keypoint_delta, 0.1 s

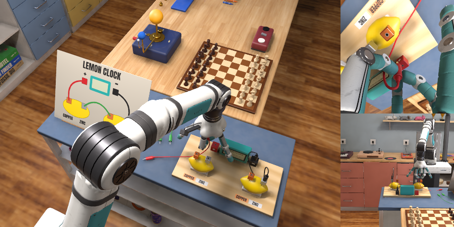R 132 866 544, 1 100 1, 48 -1 88, 7, tips 0 -12 132, 94 -31 144, 7 10 132, -7 9 132, -100 -33 140. Base. Camera 1008, 0 79 61, 100 0 0

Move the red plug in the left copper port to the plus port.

R504503503498500510502500489t500514487i500500500m493488490r507489489l500500500 B500500500
